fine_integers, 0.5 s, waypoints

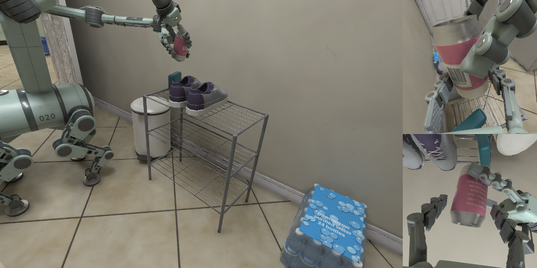R 605 -394 785, 63 27 -73, -13 96 24, 90. L 605 -387 728, -9 -90 -43, -99 4 12, 63. Camera 4 -1240 916, 58 64 -50, 77 -64 6
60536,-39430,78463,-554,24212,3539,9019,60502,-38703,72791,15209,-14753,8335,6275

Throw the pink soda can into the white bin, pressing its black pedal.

51250,-37790,75595,-1687,24152,4981,5019,60504,-37874,72834,15356,-14756,8425,5853
